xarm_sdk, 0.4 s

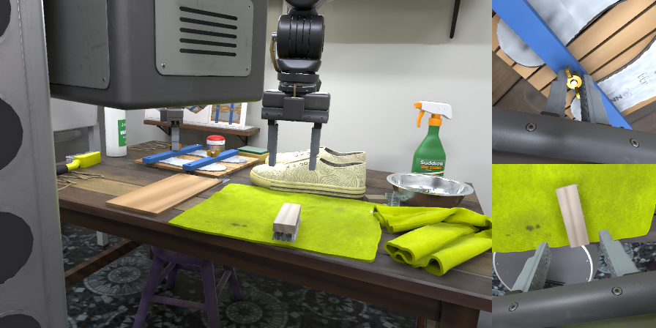R 366 -69 135, 1 0 -100, 43 -90 0, 60. L 581 499 47, 0 1 -100, -65 -76 0, 17. Base. Camera -210 -432 291, 75 61 -24, 64 -77 4
right.set_servo_cartesian([366.0, -69.1, 135.2, 180.0, -0.4, 25.7])
right.set_gripper_position(463)
left.set_servo_cartesian([580.8, 499.2, 47.3, -179.7, 0.4, -40.8])
left.set_gripper_position(130)
base.move(0.0, 0.0, 0.0)

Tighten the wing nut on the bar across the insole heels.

right.set_servo_cartesian([366.8, -68.4, 134.3, 180.0, -0.3, 25.7])
left.set_servo_cartesian([579.5, 499.3, 35.7, -180.0, 0.2, -68.2])
left.set_gripper_position(2)
